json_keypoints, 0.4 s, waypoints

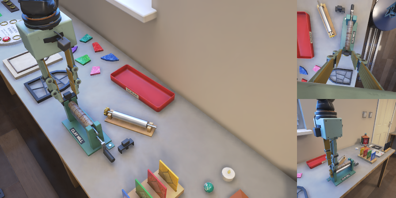R 567 516 143, 0 -1 -100, -100 0 0, 44. Camera 390 -100 702, 45 53 -72, 76 -65 0
{"arm": {"points": [567.0, 517.7, 263.0, 599.0, 516.5, 143.0, 535.3, 516.3, 143.0]}}

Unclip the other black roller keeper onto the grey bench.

{"arm": {"points": [567.4, 516.2, 260.6, 579.1, 515.7, 140.6, 555.4, 515.6, 140.6]}}
